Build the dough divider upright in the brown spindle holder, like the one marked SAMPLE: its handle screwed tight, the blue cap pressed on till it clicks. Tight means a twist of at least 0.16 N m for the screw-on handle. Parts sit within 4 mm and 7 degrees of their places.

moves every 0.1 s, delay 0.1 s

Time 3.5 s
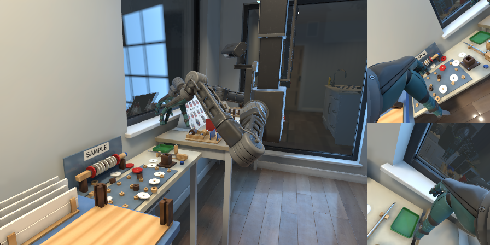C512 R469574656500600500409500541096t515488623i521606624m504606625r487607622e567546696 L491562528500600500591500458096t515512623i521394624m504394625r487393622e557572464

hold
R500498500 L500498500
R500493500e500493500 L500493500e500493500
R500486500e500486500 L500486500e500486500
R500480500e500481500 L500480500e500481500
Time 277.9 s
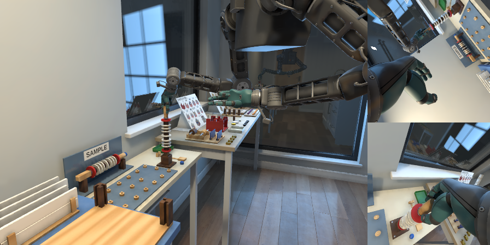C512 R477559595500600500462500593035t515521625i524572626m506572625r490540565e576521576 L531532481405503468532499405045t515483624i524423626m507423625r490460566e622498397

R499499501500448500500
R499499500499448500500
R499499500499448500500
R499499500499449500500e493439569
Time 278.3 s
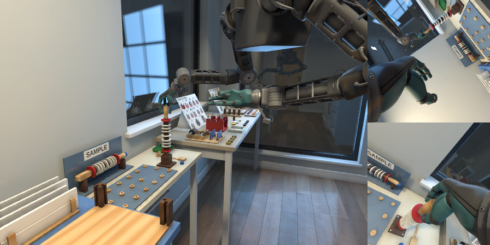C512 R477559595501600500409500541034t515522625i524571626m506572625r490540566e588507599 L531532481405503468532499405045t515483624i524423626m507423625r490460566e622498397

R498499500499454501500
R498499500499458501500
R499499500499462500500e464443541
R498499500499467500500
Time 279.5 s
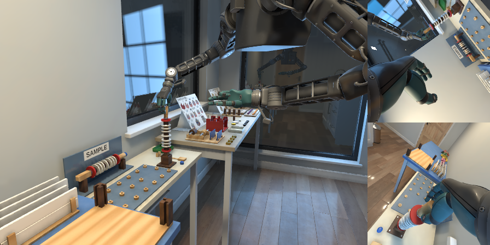C512 R476559595500600500463500407034t515522625i524571626m506572625r490540566e562471633 L531532481405503468532499405045t515483624i524423626m507423625r490460566e622497398

R500499500500454500500e472526487
R501501499500453500500
R500500500501451499500
R500500500502449499500
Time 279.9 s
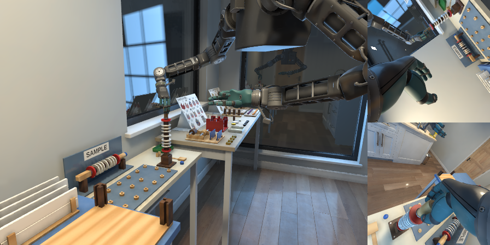C512 R476559594499600499531499405034t515522625i524571626m506572625r490540566e549480629 L531532481405503468532499405045t515483624i524423626m507423625r490460566e622498398

R501501499501448500500e467511485
R501501499501456499500
R500500500501476499500
hold
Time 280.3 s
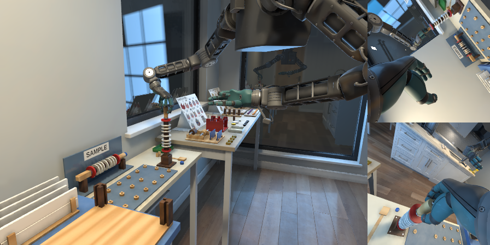C512 R476559594500600499584500445034t515522625i524571626m506572625r490540566e536484623 L531532481405503468532499405045t515483624i524423626m507423625r490460566e622498398

hold
hold
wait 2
R501501501
hold
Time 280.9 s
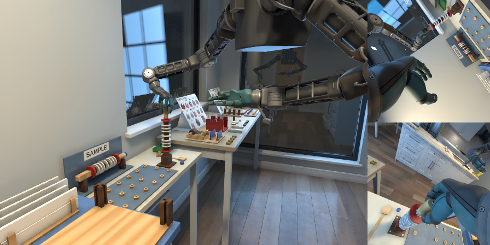C512 R476559594500600500585500447034t515522625i524571626m506572625r490540566e535485623 L531532481405503468532499405045t515483624i524423626m507423625r490460566e622498398

hold
hold
R500499501t500510500i500490500m500491500
R500499503t500512500i500488500m500488500
R500499503t500508500i500493500m500489500
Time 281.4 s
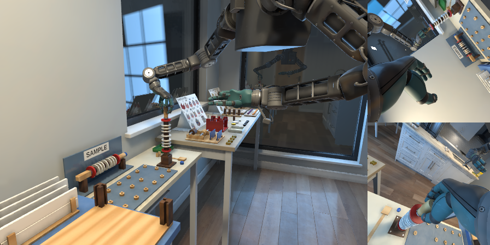C512 R476559595500600500585500447025t515526625i524566626m506567626r490540566e535485623 L531532481405503468532499405045t515483624i524423626m507423625r490460566e622498397

Rt500500499i500499499
Rt501510497i499494498m500498498
Rt502517495i498491497m500496497r500500497
Rt502518495
Rm500495498r500500497
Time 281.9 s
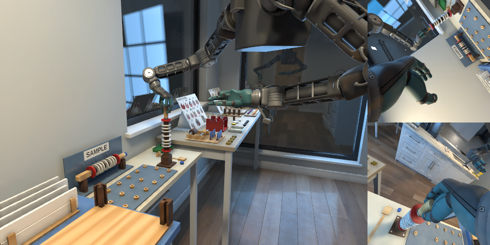C512 R476559595500600500585500447020t515528625i524564626m506563625r490540565e535485623 L531532481405503468532499405045t515483624i524423626m507423625r490460566e622498397

Ri499491498m500494498r500500497
R500500500500502501500
R500499500500512501500r500500497
R500499500500522500500
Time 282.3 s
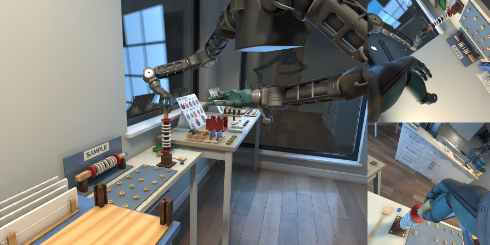C512 R476559595500600500584500446020t515529624i524564626m506563625r490540561e535484623 L531532481405503468532499405045t515483624i524423626m507423625r490460566e622498398

R500500500500530500500i498490497m500493497r500501497
R499500500500534500500
R500500500500535500500t503517495r500501498
R500499500500535501500t504519495i498490497m500492497r500501498
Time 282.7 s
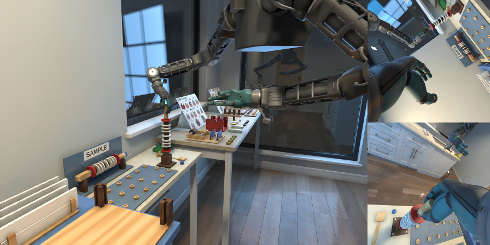C512 R476559595500600500556500417019t514529624i525563626m506563625r490541558e542482626 L531532481405503468532499405045t515483624i524423626m507423625r490460566e622498397

R500499500500536501500t504521493i498489496
R500500500500536501500m499492496r500501499
R500500499499535501500
R500500499499535501500
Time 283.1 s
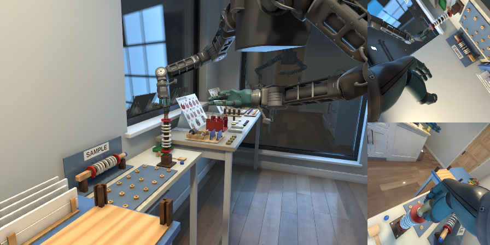C512 R476559595500600501505501400019t514529624i525563626m506563625r490542556e551475631 L531532481405503468532499405045t515483624i524423626m507423625r490460566e622498397

R500500499500535501500e521480508
R500500499500535501500
R500500499500535500500
R500500499500536500500e527503498
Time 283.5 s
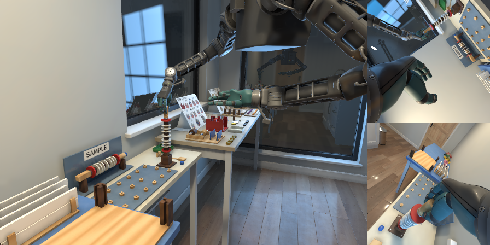C512 R476559595500600500454500411019t514529624i525563626m506563625r490543556e560467634 L531532481405503468532499405045t515483624i524423626m507423625r490460566e622498397

R500500499500535501500e536519491
R501500499499535501500e542534482
R500500500500536500500e542542474
R499499500500536500500
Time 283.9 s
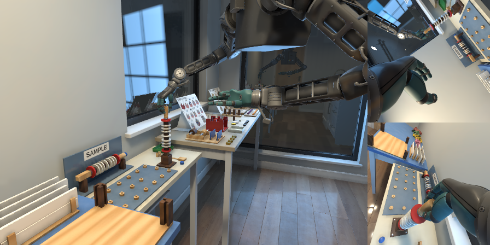C512 R477559595500600500416500446019t514529624i525564626m506563625r490543556e574473631 L531532481405503468532499405045t515483624i524423626m507423625r490460566e622497398

R499499500500536501500
R499499500501536501500
R499499499501536500500t505520494i497488497
R499499499500536500500
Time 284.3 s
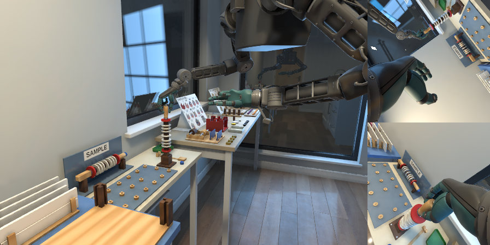C512 R477559595500600500400500496019t514529624i525564626m506563625r490543556e588494614 L531532481405503468532499405045t515483624i524423626m507423625r490460566e622497398

R499499499500536500500
R499499499501536500500
R499499498501535500500
R499499498500535500500e483525459
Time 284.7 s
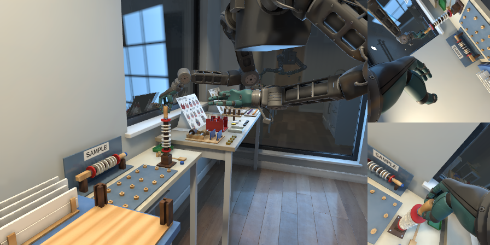C512 R477559596499600500412499548019t516529624i524564626m505563625r490543556e590511590 L531532481405503468532499405045t515483624i524423626m507423625r490460566e622497398

R499499498500536499500e477518476
R499499499500536499500e473514485
R499499498500535499500e471511490
R499499498500533499500e470509493
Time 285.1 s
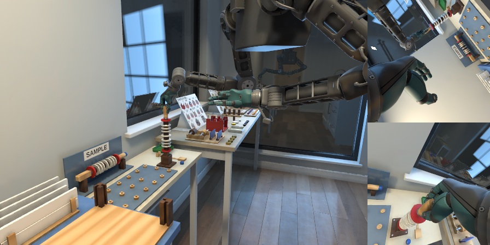C512 R477559596499600500448500586019t516529624i524564626m505563625r490543556e581519578 L531532481405503468532499405045t515483624i524423626m507423625r490460566e622498398

R498499499500521499500
hold
R500499498500501500500t502520494i498487496
R500499499
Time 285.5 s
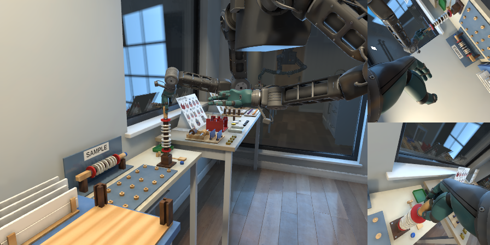C512 R476559595500600500478500597019t516529624i524564626m505563625r490543556e573521576 L531532481405503468532499405045t515483624i524423626m507423625r490460566e622497398

hold
R499499500500500499500
hold
Rt501510497i499493498m500496499
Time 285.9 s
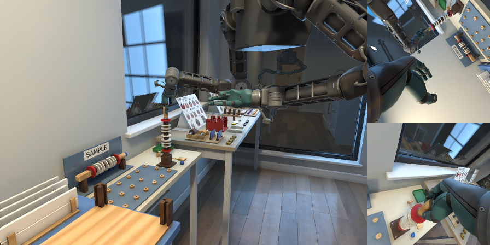C512 R477559595500600500478500598019t515529625i524564626m505563625r490543556e573522576 L531532481405503468532499405045t515483624i524423626m507423625r490460566e622497398

Rt501500500i500500501m500499500
Rt500498500i500502500m500502500
Rt500496500i500504500m500504500
Rt500493500i500509499m500509500r500499502
Ri499507499r500499505
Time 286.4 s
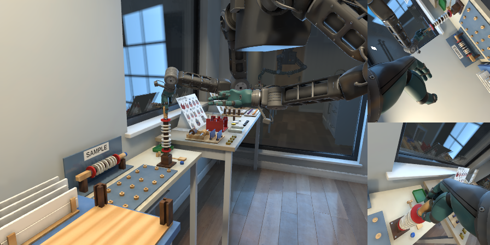C512 R476559595500600500478500598026t515525625i525567626m505566625r490543556e573522576 L531532481405503468532499405045t515483624i524423626m507423625r490460566e622497398

R500500500500494500500t500497500i499503499m501504500r500499505e505497510
R500500500500482500500r500499506
R501500501500468500500t500501500r500499505
R501501500500456500500r500499504e530471548
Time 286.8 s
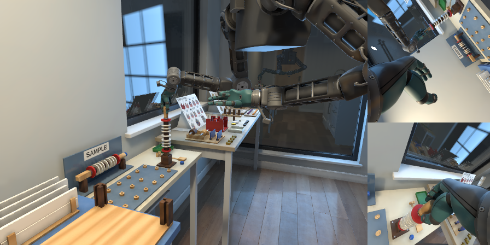C512 R476559595500600500461500592036t515521625i524572625m506572625r490541562e576520580 L531532481405503468532499405045t515483624i524423626m507423625r490460566e622498397

R500500500500448500500
R500499500500444500500r500500501
R500499499499446500500r500500501
R500500499499450500500e490436566
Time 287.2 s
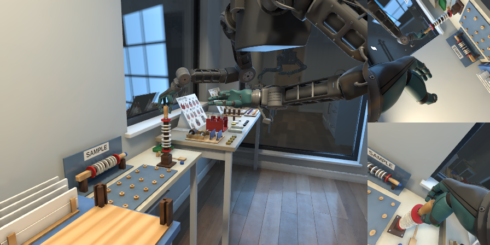C512 R477559595500600501408500539035t515522625i524572625m506572625r490540565e587504603 L531532481405503468532499405045t515483624i524423626m507423625r490460566e622497397

R499500500499454500500i500499500
R499499500499460500500e473444543
R500499500499466500500e475460526
R500500500499469500500e470461522
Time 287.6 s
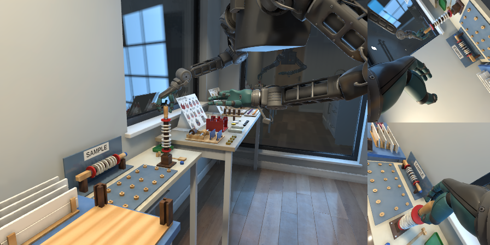C512 R477559595500600501403500476035t515522625i524571625m506572625r490540566e580479627 L531532481405503468532499405045t515483624i524423626m507423625r490460566e622498397

R499500501499470500500e468465518
R498500502500471500500e474482509
R500500501500472499500e487502501
R500499500500471499500e495518495
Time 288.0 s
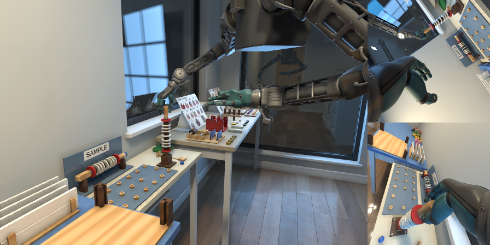C512 R476559595500600501423501436034t515522625i524571625m506572625r490540566e569466634 L531532481405503468532499405045t515483624i524423626m507423625r490460566e622497397

R500499499499464500500e488521494
R500500499499456500500
R499499501500452500500
R499499502501453500500
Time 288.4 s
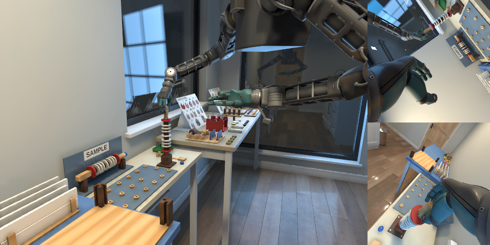C512 R476559595500600500469500405034t515522625i524571625m506572625r490540566e562473633 L531532481405503468532499405045t515483624i524423626m507423625r490460566e622498398

R501500501501455500500
R501501501500453499500
R500501501501449499500
R499500500501446499500
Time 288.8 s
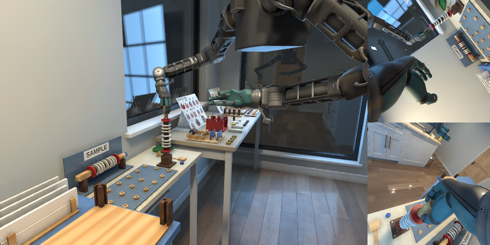C512 R477559595499600499539500408034t515522625i524571625m506572625r490540566e548479629 L531532481405503468532499405045t515483624i524423626m507423625r490460566e622498398

R500500500501448499500
R500500500501465499500
hold
hold
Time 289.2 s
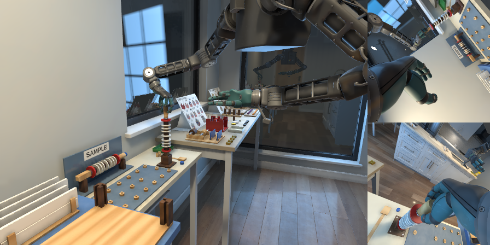C512 R476559595500600499585500447034t515522625i524571625m506572625r490540566e536485623 L531532481405503468532499405045t515483624i524423626m507423625r490460566e622498398

hold
Rt500506500i500495500m500495500
R501501501t500513500i500488500m500488500
Rm500488500
Rt500504498i500499499m500500499
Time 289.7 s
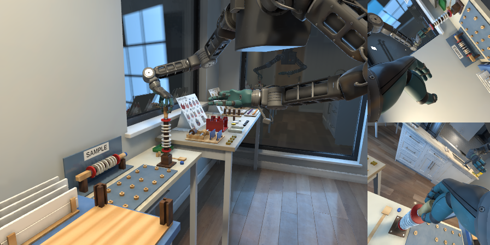C512 R477559595500600500585500447024t515527625i524566626m506567625r490540566e535485623 L531532481405503468532499405045t515483624i524423626m507423625r490460566e622498398

Rt501512495i499499498m499499497r500500497
Rt502519493i498495497m499496496
Rm500493497r500500497
Ri499491497m500491497r500500497
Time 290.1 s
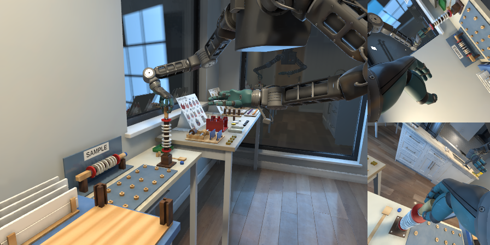C512 R477559595500600500585500447021t515530624i523566625m506567625r490540563e535485623 L531532481405503468532499405045t515483624i524423626m507423625r490460566e622498397

Rt501515496i499491498
R499499500500502500500r500500497
R499499500500511501500t501510498i499494499m500495499r500501497
R500499500500522501500
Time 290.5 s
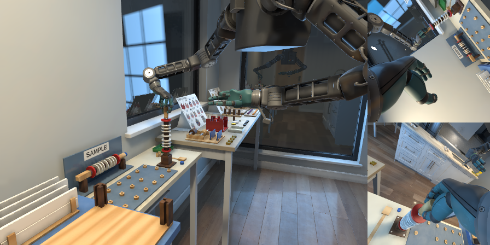C512 R476559595500600500583500444021t515530624i524565625m506566625r490540560e535485623 L531532481405503468532499405045t515483624i524423626m507423625r490460566e622498398

R501499501500530500500t502511497i499495499r500501497
R500500500500534500500
R500500500500535500500t502512497m500494498r500501498e520485513
R500500500500535501500t502513496i499494498
